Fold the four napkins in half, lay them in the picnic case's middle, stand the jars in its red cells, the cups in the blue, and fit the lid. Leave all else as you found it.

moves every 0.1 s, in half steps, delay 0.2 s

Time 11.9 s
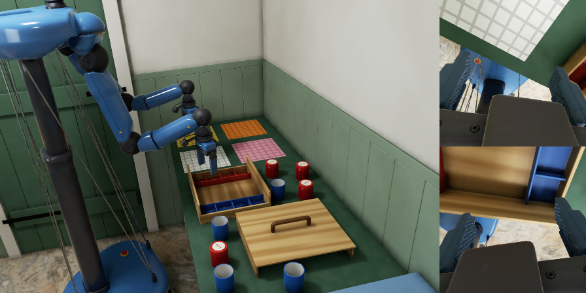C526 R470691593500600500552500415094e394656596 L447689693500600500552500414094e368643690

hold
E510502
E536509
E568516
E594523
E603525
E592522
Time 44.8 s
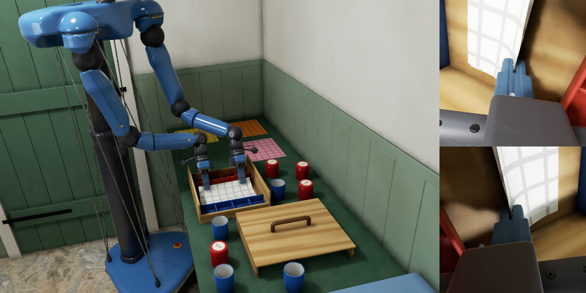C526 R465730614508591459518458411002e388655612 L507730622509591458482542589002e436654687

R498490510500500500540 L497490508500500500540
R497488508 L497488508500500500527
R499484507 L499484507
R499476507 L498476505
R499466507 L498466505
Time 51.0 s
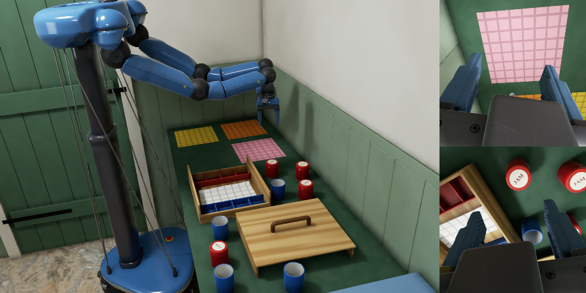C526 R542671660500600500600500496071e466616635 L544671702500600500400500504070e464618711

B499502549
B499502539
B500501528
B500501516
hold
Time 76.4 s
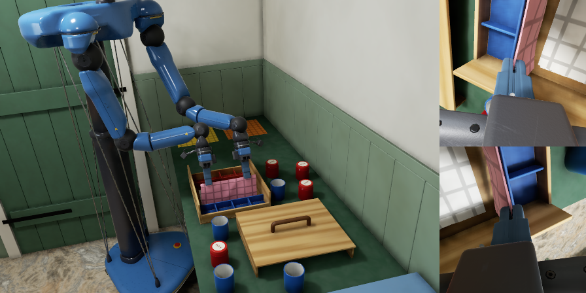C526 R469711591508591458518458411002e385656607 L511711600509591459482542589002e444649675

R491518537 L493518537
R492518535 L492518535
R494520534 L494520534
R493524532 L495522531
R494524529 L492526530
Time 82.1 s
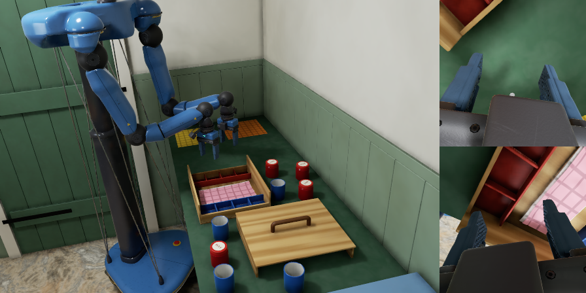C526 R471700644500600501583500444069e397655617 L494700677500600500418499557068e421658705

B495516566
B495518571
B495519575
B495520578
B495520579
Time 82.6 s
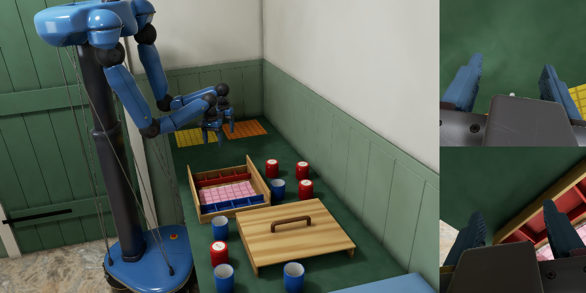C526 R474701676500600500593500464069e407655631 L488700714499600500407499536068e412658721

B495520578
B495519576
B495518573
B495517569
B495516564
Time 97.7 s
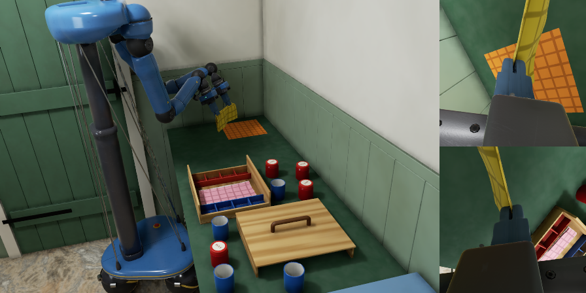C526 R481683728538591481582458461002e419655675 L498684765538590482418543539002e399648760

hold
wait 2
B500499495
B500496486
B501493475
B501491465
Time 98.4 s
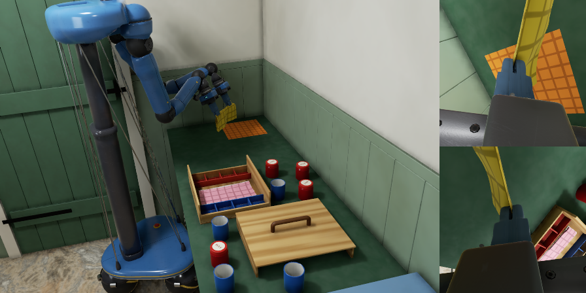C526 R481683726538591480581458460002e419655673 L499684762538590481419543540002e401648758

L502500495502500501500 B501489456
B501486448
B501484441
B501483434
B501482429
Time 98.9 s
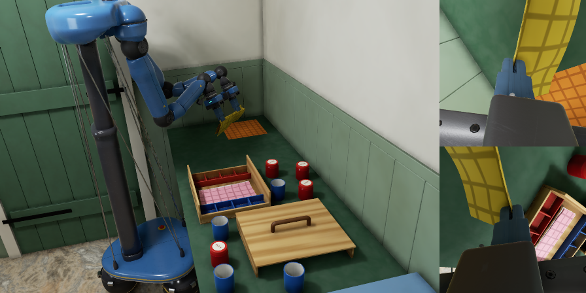C526 R489683699533591474573458446002e417655658 L513684731534591475427542554002e415648745

B501481425
B501480423
B501480421
B501480421
B501480422
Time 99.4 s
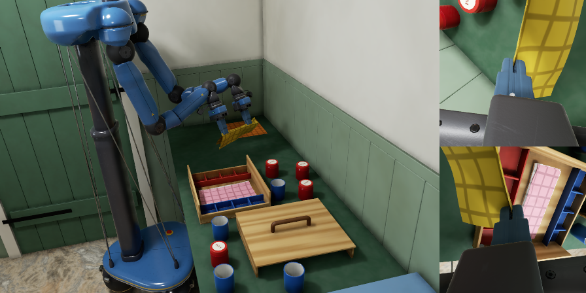C526 R490683653525591466554458427002e410655635 L522684677525591466446542573002e432648719

B501481426
B501482430
B501483435
B501485441
B501487449
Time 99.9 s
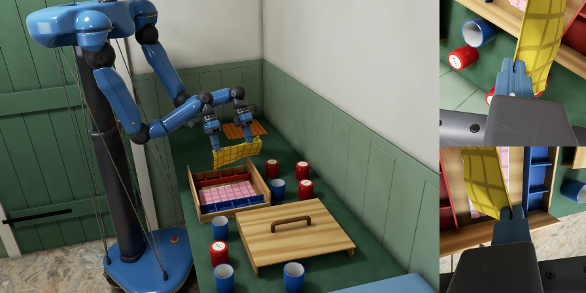C526 R478683611514591460532458415002e396655615 L515684625515591461468542585002e441648690

B501489458
B501492467
B501494476
B500497486
hold
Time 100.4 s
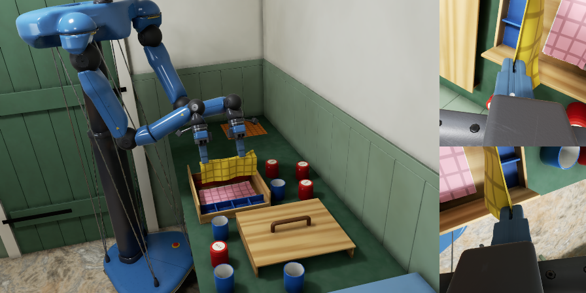C526 R467683590508591459519458411002e386655606 L506684598509591459481542589002e442648674

hold
hold
hold
hold
hold
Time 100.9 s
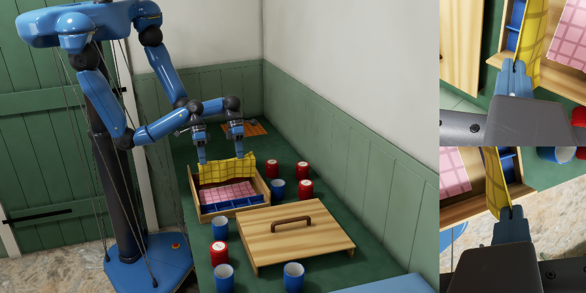C526 R466683589508591458518458411002e386655606 L505684598509591458482542589002e442648673

hold
hold
hold
hold
R500504500 L500504500
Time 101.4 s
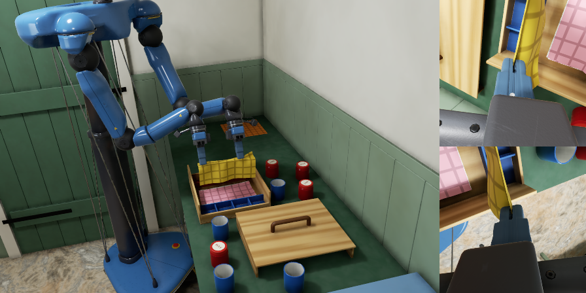C526 R466683589508591458518458411002e386655606 L505684597509591459482542589002e442648673

R499512498 L499510498
R499518498 L499518498
R499522498 L499524498
R499528498 L501528497
R501532497 L501530497
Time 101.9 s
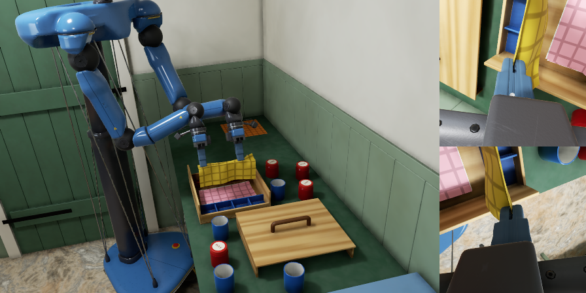C526 R466687589508591458518458411002e385656606 L505688597508591459482542589002e441649673

R502536499 L502534499
R502540499 L500540500
R499540498 L499540498
R499538498 L499536498
R500536500 L500534500
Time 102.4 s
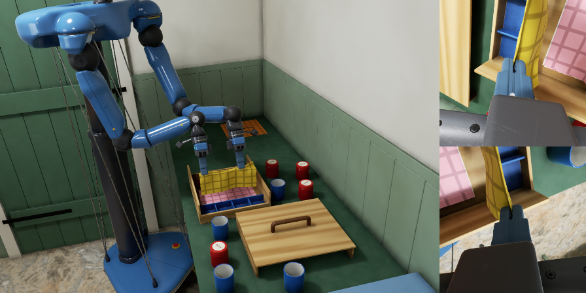C526 R466696588508591458518458411002e383656606 L505697597508591459482542589002e441649674

R500534500 L500534500
R500532500501500497500 L500532500
R499530503 L499528503
R496526511 L498526510
R495524518 L495526518
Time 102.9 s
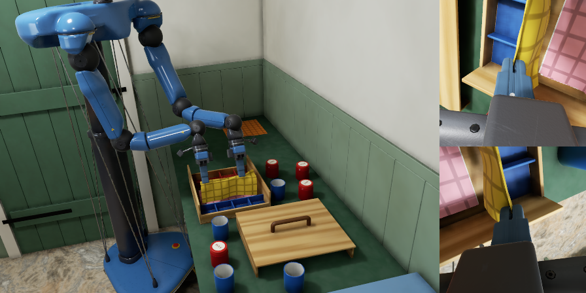C526 R466707588509591459518458411002e382656606 L505707596508591459482542589002e441649674

R494522528 L494522528
R494518537 L493518535
R492516538 L492516538
R492514538 L492516538
R493514535 L494514537
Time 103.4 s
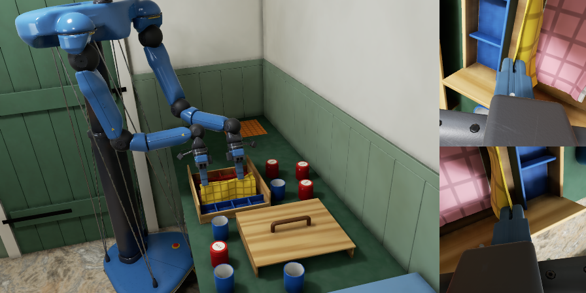C526 R465713596509591458518458411002e381657607 L504713604509591459482542589002e437652679

R492516533 L493516535
R494520532 L494520532
R494522532 L495522530
R495526530 L494526528
R495526527 L494526528
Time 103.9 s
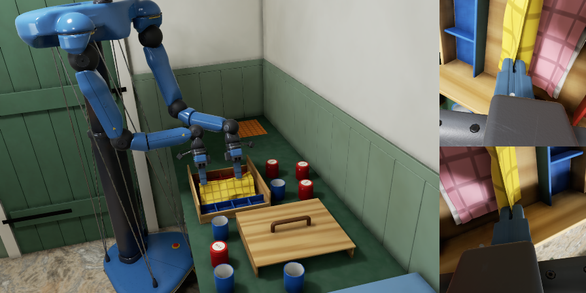C526 R463718605509591458518458411002e381656609 L502718613509591459482542589002e433654684

R494524523 L495526525
R495522521 L495524521
R496518515 L496518515
R497516513 L497514513
R498512510 L498512510
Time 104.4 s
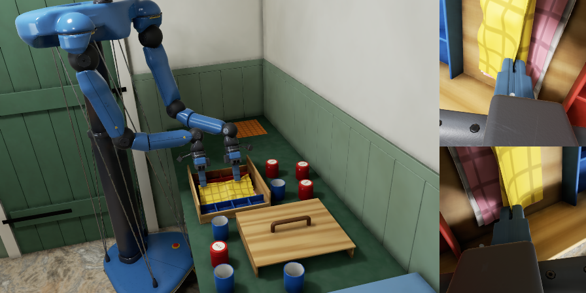C526 R462725611509591459518458411002e382656611 L501725619509591458482542589002e430655687

R499508507 L499508507
L499504503
hold
hold
hold
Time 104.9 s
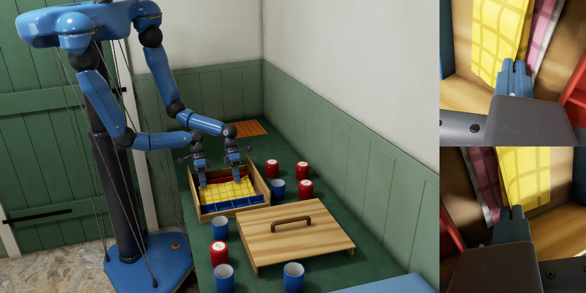C526 R461727613509591459518458411002e383656611 L500727621509591459482542589002e430655688

R499498503500500500540 L500496504500500500540
R497496508500500500540 L500494509500500500540
R498494510500500500540 L498494510500500500540
R498492510500500500540 L498494510500500500540
R498490510500500500537 L498492510500500500540
R497490508 L498490510500500500540
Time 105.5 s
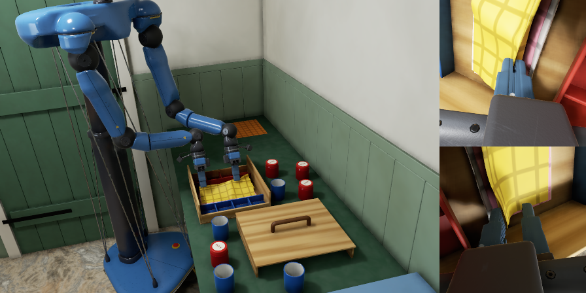C526 R461725615509591459518458411038e383656612 L500725623509591459482542589016e429656689

R497488508 L497488508500500500530
R499484507 L498484505
R498480505 L498480505
R498474505501500502500 L500474504
R500464504 L498464505503500501500
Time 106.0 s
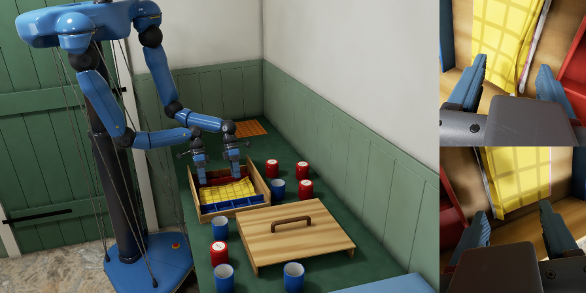C526 R460722617509591459518458411060e382656612 L500722625509591459482542589060e427656690

R501454502503498501500 L499454503
R503444496505496502500 L504444498505498502500
R510436488507496501506 L509434496508496503506
R527428473510490502500 L522426491510488502500
R541424462513482505507 L533426486513482505507
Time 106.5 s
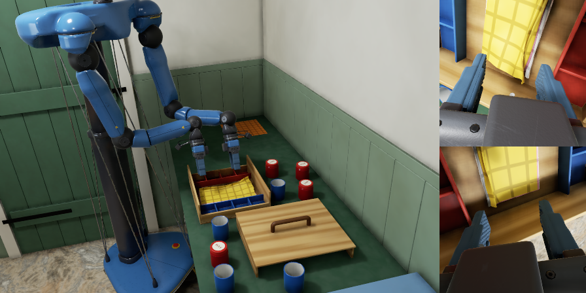C526 R461710617508592462520461410060e381656611 L500710626508592462480539590060e427656690

R548428456513480505500 L540428482513480505500
R550436457512480505508 L540434482513480505500
R550440457512480505500 L539440483513480505500
R553440458512478505500 L540440482512478505500
R556442456510478506500 L542440481513478507500
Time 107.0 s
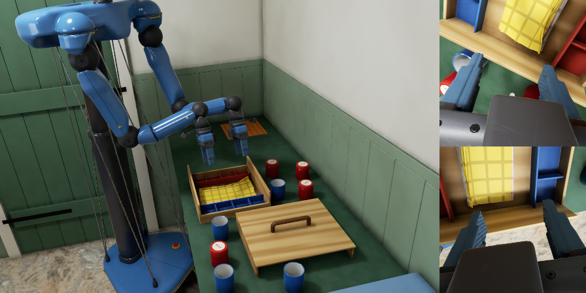C526 R474689605510597476539474411068e392653608 L511689621511596476462526589067e441651680

R562444454510478506500 L542444481513478507503
R565446452511476508500 L546448480511476508500
R569450450511474508500 L549450478511474508500
R573454450511474508500 L551454477511474508500
R575458449511474508503 L552458479511474508500
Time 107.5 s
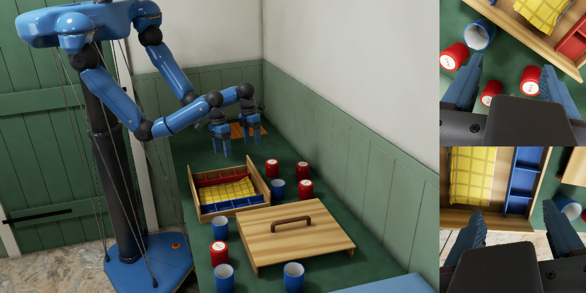C526 R490675594508599488557486419068e408646604 L522675616508599487443515581067e453642670

R570466452510476506500 L547466479508476507500
R564472457507478505500 L542472481507478505500
R554478464504480504500 L535478485507480505500
R546484471504484503500 L531482487504484504500
R534490479504488503500 L524488490504488503500
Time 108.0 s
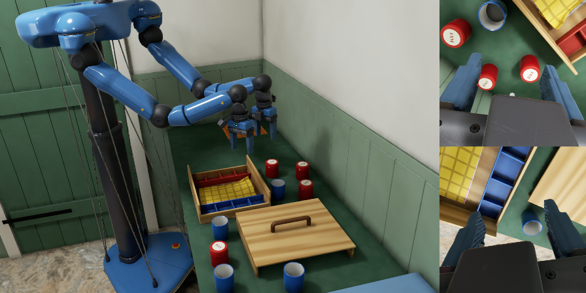C526 R510665580501600498576498435071e432625593 L536665610502600498424502565070e471620657

R524492486503492501500 L516492492501490502500
R512494492500496500500
R504498498500498500500
hold
R498498501
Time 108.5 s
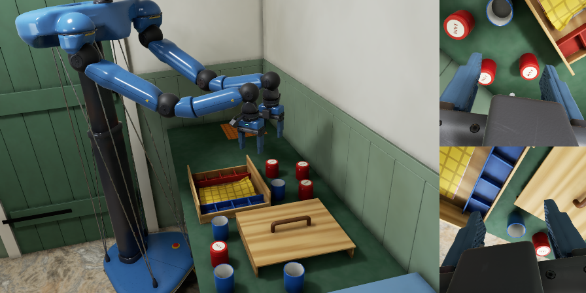C526 R516664576500600500581500441071e438616590 L540664608500600500420500559070e475612655

L500500500 B500501501
B500503506
B499507515
B498512526
L502498508500500500500 B496517537
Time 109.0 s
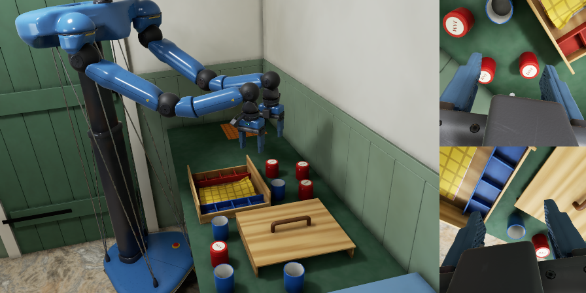C526 R518664580500600501582500443071e440616593 L541664612500600500418500558070e475612658

B495522546
B494526555
B494529562
B493531568
B493533572
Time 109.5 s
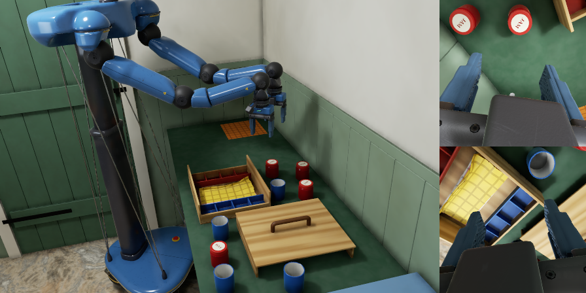C526 R532664616500600500590500457071e451616612 L549664652500600500410500544070e477612682

B492534576
B491535578
L496498502 B491535578
B492535576
B492534573
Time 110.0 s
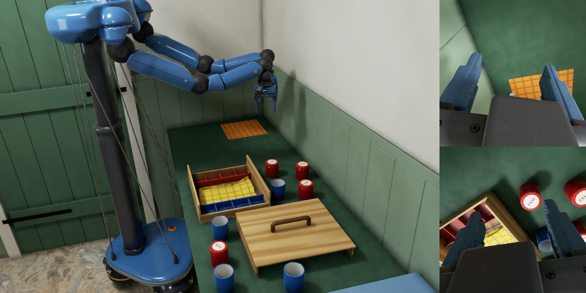C526 R541664691499600500599501487071e465616666 L546664730500600500401500514070e467612740

B493531568
B494528562
B495525555
B496521547
B497517538
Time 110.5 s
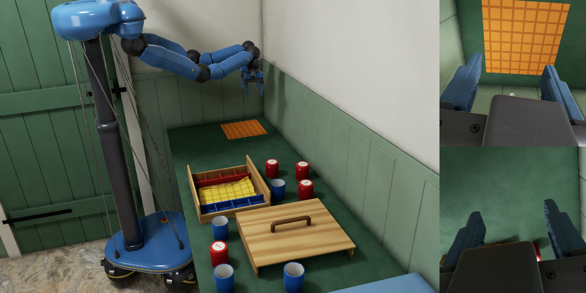C526 R530664750500600500599500512071e464616707 L526664790500600500401500488070e447612779

B498512527
B498508516
hold
hold
hold
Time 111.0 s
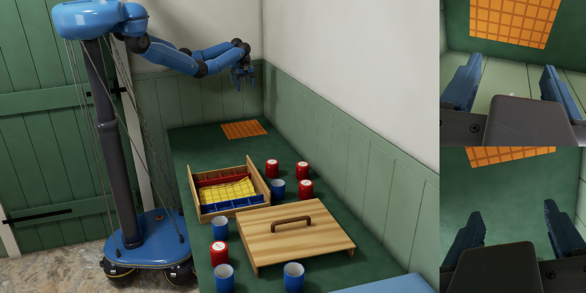C526 R523664771500600499598500521071e461616721 L515664810500600500402500479070e437613791

hold
hold
hold
hold
hold
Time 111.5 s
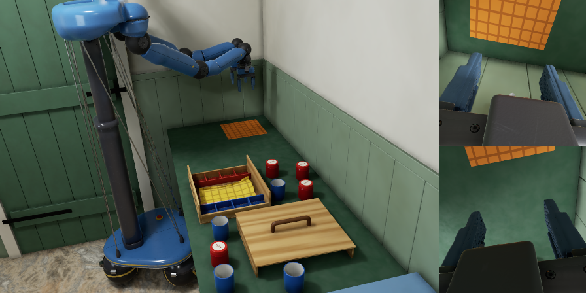C526 R524664769500600500598500521071e461616720 L516664808500600500402500480070e438612791

hold
hold
hold
R500506500 L500506500
R499514502e500516500 L499514502e500516500
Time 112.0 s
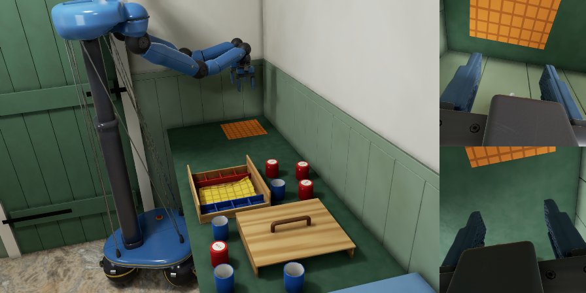C526 R524664769500600500598500521071e461616721 L515664808500600500402500480070e438612791

R497524501e500528500 L497524501e500530500
R498532499e500536500 L498534499e500538500
R500540500e500538500 L500540500e500538500
R501550498e500542500 L500550500e500540500
R500548500e500542500 L500548500e500540500
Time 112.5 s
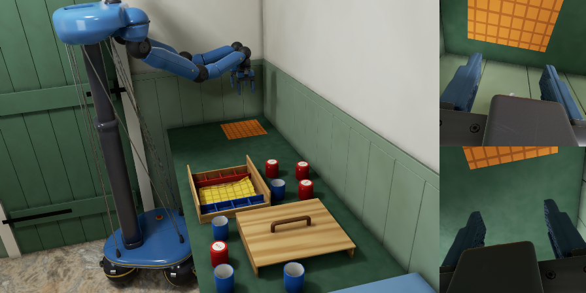C526 R523672770500600500598500521071e461623721 L515672809500600500402500480070e437620791

R500542500e500540500 L500540500e500540500
R500538500e500540500 L500538500e500540500
R498538499e500540500 L500538500e500540500
R498540499e500540500 L498540499e500540500
R498538499e500540500 L498538499e500540500
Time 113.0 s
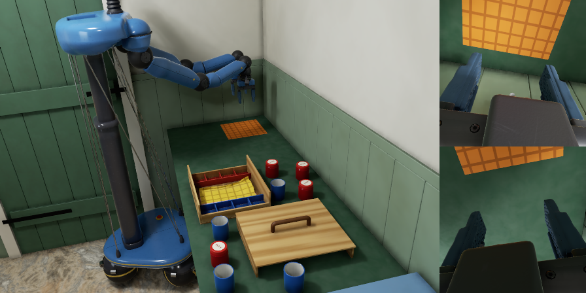C526 R524683770500600500598500521071e461632721 L515683809500600500402500480070e437629791

R500536500e500538500 L500536500e500540500
R500538500e500540500 L500538500e500540500
R500538500e500540500 L500538500e500540500
R500540500e500540500 L500540500e500540500
R500540500e500540500 L500540500e500540500
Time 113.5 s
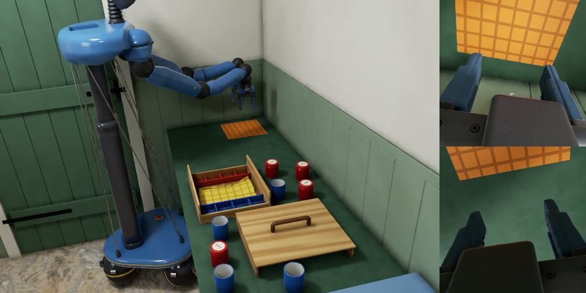C526 R523695769500600500598500521071e461646721 L515695809500600500402500480070e437642791

R498538499e500542500 L498538499e500542500
R498538499e500542500 L498538499e500542500
R498540499e500540500 L500542500e500540500
R500540500e500540500 L500540500e500540500
R500540500e500540500 L500538500e500540500
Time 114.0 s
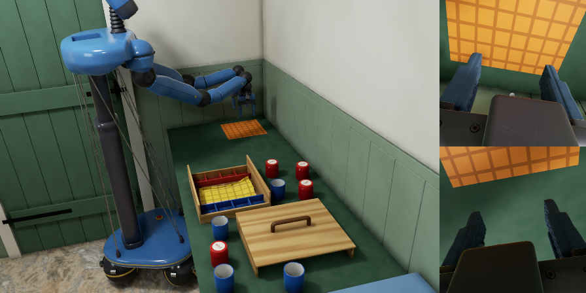C526 R523706769500600500598500521071e461657721 L515706809500600500402500480070e437653791

R500538500e500540500 L500538500e500540500
R500538500e500540500 L498540499e500540500
R500538500e500540500 L498538499e500540500
R498534499e500540500 L501534498e500540500
R498526499e502540501 L501526498e502538501
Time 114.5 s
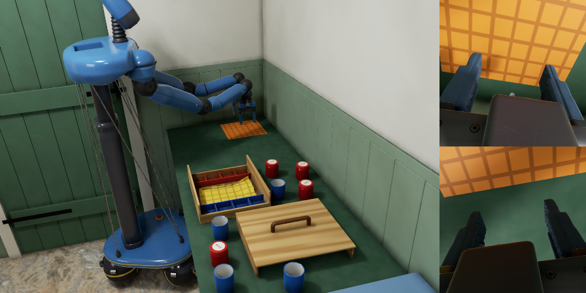C526 R524717770500600500598500521071e461668721 L515717809500600500402500480070e437665791

R500518500e502526501 L500516500e500528500
L500506500
hold
hold
R498502499
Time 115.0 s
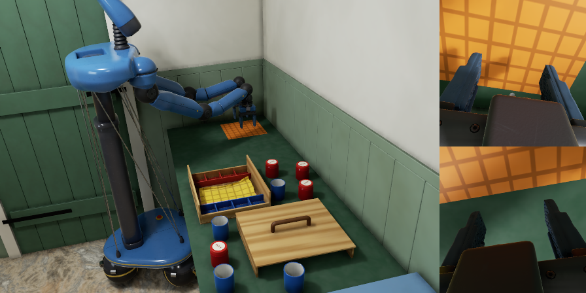C526 R524721770500600500598500521071e461674721 L515721809500600500402500480070e438670791

L498502499
hold
R499504504 L499504504
R497508507 L499508508
R497512512 L497514512
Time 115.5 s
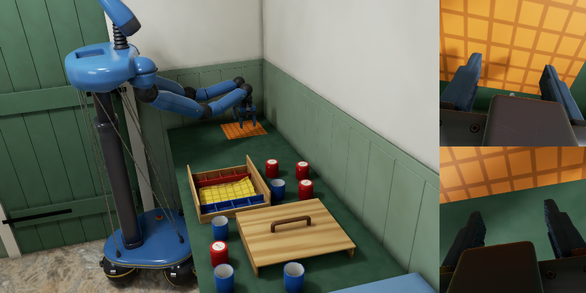C526 R523722770500600500598500521071e461674721 L515722809500600500402500480070e438670791

R497518514 L496518516
R498524516 L497526518
R497530518 L497530518
R498534516 L498532516
R497534512 L497534514
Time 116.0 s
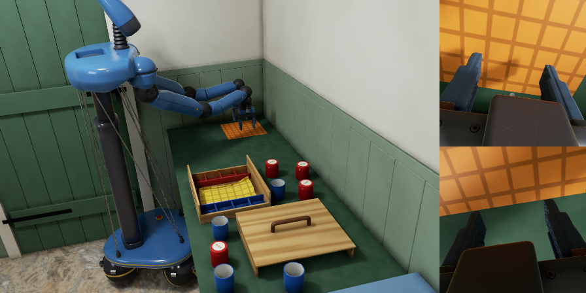C526 R523728774500600500598500521071e461671723 L515728813500600500402500480070e437670793

R498532510 L498532510
R497526507 L498528506
R499520504 L499520502
R500516500 L500514500
R500508500 L500508500
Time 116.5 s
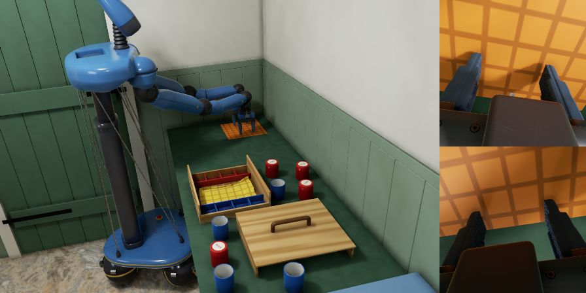C526 R522736776500600500598500521071e462669725 L514736815500600500402500480070e437669794

R500502500
hold
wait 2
R500502500 L500502500
R500504500 L500504500
R500506500 L500504500
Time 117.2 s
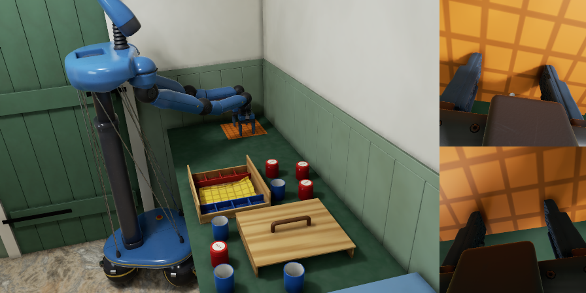C526 R522737776500600500598500521071e462668725 L514737816500600500402500480070e437669795

L498506499
R500506500500502500497
L500506500
hold
R500506500500500500490 L500508500500500500490
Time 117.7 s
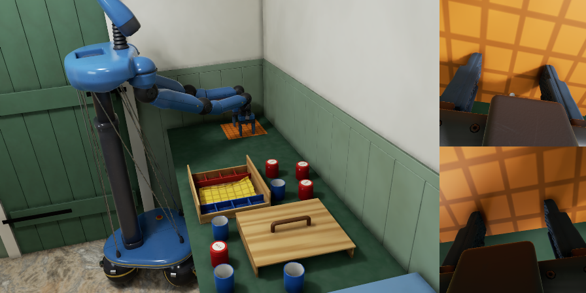C526 R522738776500600500598500520071e462667725 L514738816500600500402500480070e438668795

hold
R500506500500500500497
hold
hold
hold
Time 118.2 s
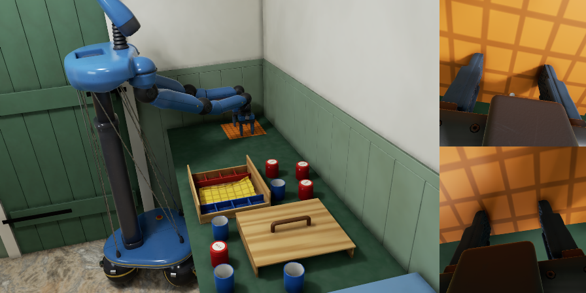C526 R522738776500600500598500520059e462668725 L514738816500600500402500480061e438668795

R501508498500500500490 L500508500500500500490
hold
L500508500500500500497
hold
R502506501500500500490 L502508501500500500490
